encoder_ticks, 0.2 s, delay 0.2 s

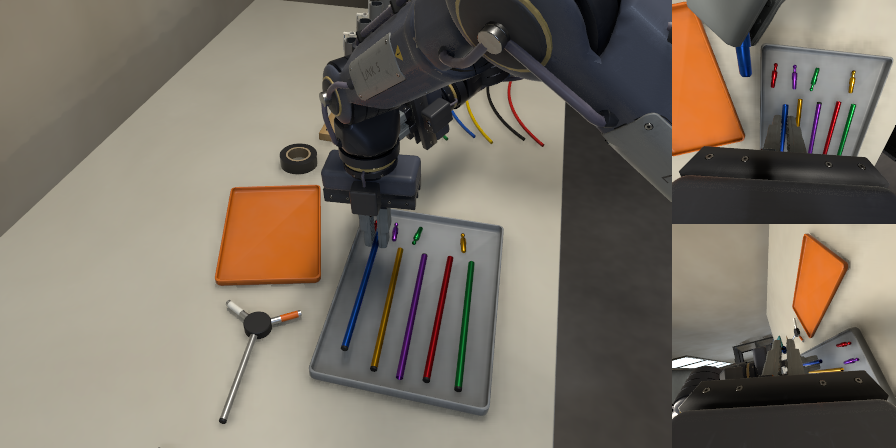R joints -2 91 43 36 11 53 -4, 641 197 124, -2 95 -31, -5 -31 -95, 7. L joints 12 51 7 79 -26 53 -41, 555 248 52, -2 -9 -100, -77 -64 8, 8. Torso joints 531. Camera 120 604 572, 62 -42 -66, -57 -82 -2
2027,3083,2536,2461,2176,2653,2005,7,2183,2623,2131,2949,1752,2647,1582,8,531

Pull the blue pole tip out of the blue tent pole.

2027,3083,2536,2463,2176,2653,2005,0,2144,2657,2080,2972,1700,2585,1643,0,531
